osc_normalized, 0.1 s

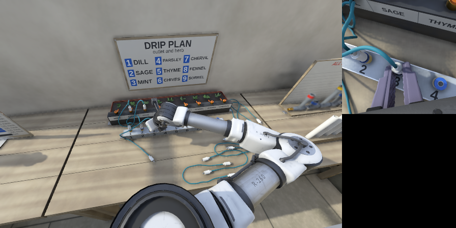R 665 13 63, 47 28 -84, 50 -87 0, 12. Base. Head -9 46. Camera 250 -12 575, 68 -11 -72, -15 -99 0

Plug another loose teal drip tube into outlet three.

[0.000, 0.000, 0.000, 0.000, 0.000, 0.000, 0.45, 0.000, 0.000, 0.000, 0.000, 0.000]
